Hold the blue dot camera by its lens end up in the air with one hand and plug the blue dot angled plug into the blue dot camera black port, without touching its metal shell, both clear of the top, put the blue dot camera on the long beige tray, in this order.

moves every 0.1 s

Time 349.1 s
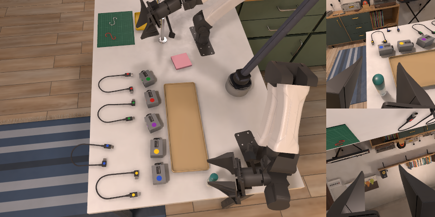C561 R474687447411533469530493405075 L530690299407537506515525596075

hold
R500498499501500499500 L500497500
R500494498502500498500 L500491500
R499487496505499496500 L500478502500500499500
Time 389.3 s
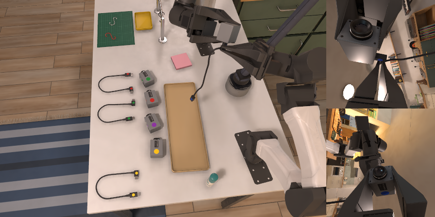C561 R549617373560467428519418554045 L530621360402487515481578441006

R499492502497501500500 L499506500497500499500
R502485507493501502500 L497513495495497497500
R502484508492502502500 L497514494494496497500
hold
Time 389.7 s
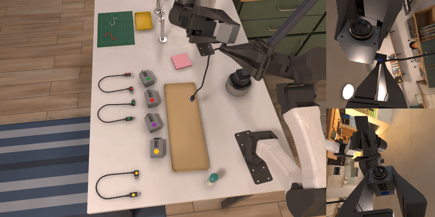C561 R548617373560466428519418554045 L530622361402487515481577440006

R503483508492501503500 L497512494
hold
hold
R502489505495501502500 L499505496498498499500
R501494502497500501500 L500500499500499500510
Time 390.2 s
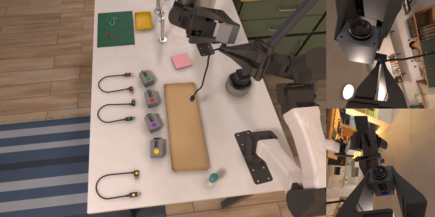C561 R548617373560467427519417553045 L530622361402488515481577440006

R501495502498500501500 L501499499500500500508
hold
hold
L500499500500499501500
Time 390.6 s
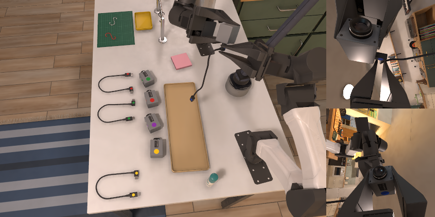C561 R548617373560467427519417553045 L530622361402488515481577440014

L502498500
L505496499500499502500
L511495498499499503500
L515497495499499503500
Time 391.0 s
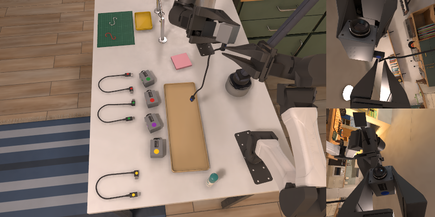C561 R548617373560467427519417553045 L533619359402484513479578441014

L516500489501499501500
R499494500 L515502482503499499500
R497497494498503500500 L510499470507499498500
R493501486499506501500 L504495459511497498500
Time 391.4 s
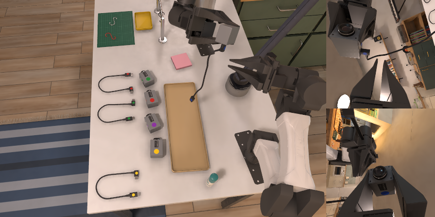C561 R548618372560467427519417553045 L538619352402485511482582445014

R486511474502510503500 L499492451514495500500
R483520466505513506500 L498493454514495501500
R483527466507513509500 L499495465510496502500
R486529473508511512500 L500492476507498503500
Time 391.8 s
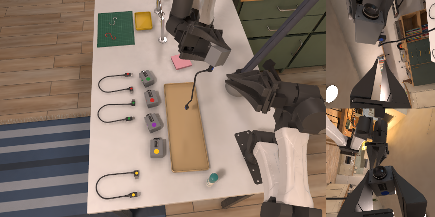C561 R542629360550481416534414539045 L538618335401486502486590459014

R489531481509509514500 L500491484505499503500
R492532488510507515500
R494534494510505516500 L501488491505500502500
R495534499510503516500 L501486493
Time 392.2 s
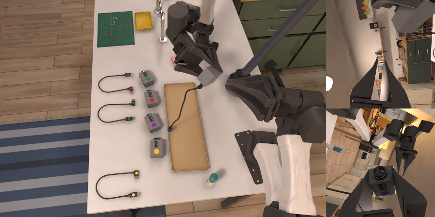C561 R539645356545505411552417521045 L538617331401487499488592462014

R496533503510501516500
R497532506511501516500
R496531508511500516500
R495532511512499516500
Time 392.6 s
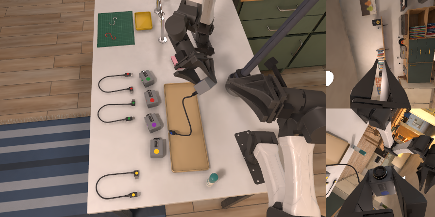C561 R538661359541531414568427506045 L538618332401487500488591461014

R495531512512499515500
R495530512512499515500
R494530513512498515500
R492529513512497515500
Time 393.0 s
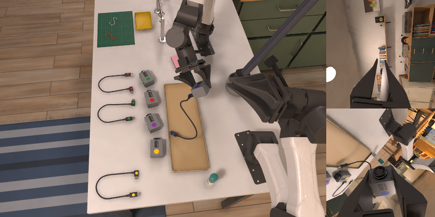C561 R536676365534555424581441494045 L538618331401487500488592462014

R491528514512497514500
R490526514512497514500
R488524514512497514500
R487523514512497514500
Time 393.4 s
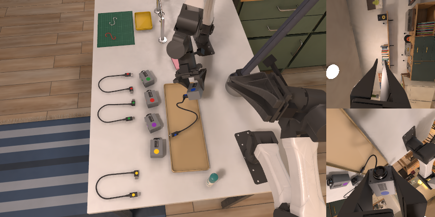C561 R532688373525574438590459487045 L538618332401487500488592462014

R486522515513497514500
R486522515513496514500
R486521514513496514500
R485521514512496514500
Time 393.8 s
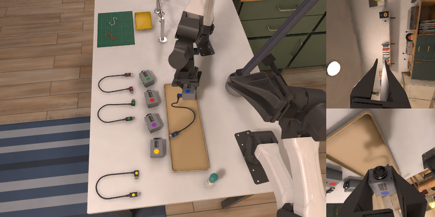C561 R527697379514587454596477485045 L538617332401486500487591461014

R484523514513496514500
R484524514512496513500
R488527511510496510500
R492527506506498506500
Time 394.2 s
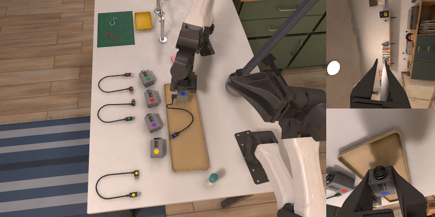C561 R521708386500596471599497489045 L538617332401486500487591462014

R496523501502499503500
R498516499
R499509498
R499505497
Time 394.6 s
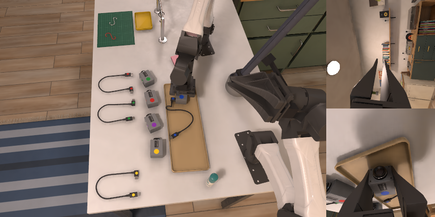C561 R520714386498596472599498488045 L538617332401486500487591462014

hold
R500501498500499501500
hold
hold
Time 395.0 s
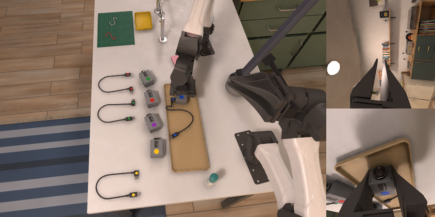C561 R521714386498596472599499489045 L538617332401486500487592462014

R500501499500500500520
hold
R500501500
R500499500
R500494501
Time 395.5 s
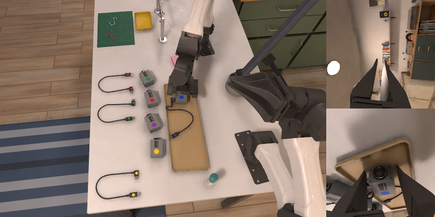C561 R521714386498596472599499489065 L538617332401486500487592462014

R500485502
R501470502
R501455502
R500448504
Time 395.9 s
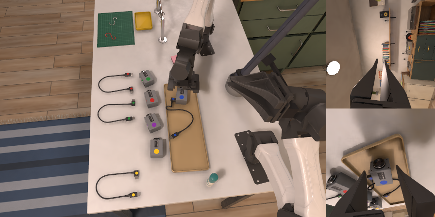C561 R521704387498596473599499489065 L538617332401486500487591462014

R501449506
R502462506
R501474505
R501486503
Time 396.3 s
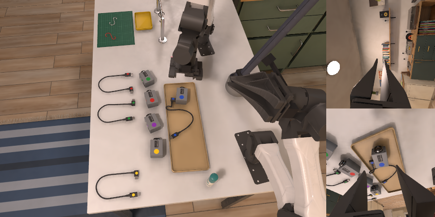C561 R521690389498596473599499489065 L538617332401486500487591462014

hold
hold
hold
hold
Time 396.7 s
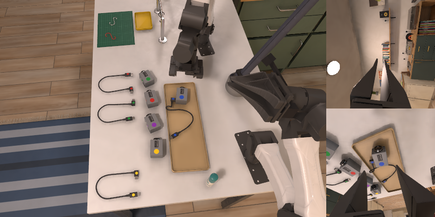C561 R521688390498596473599499489065 L538617332401486500487591462014

hold
hold
hold
hold
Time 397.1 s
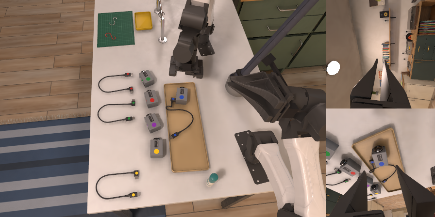C561 R521688390498596473599499489065 L538617332401486500487591462014

done
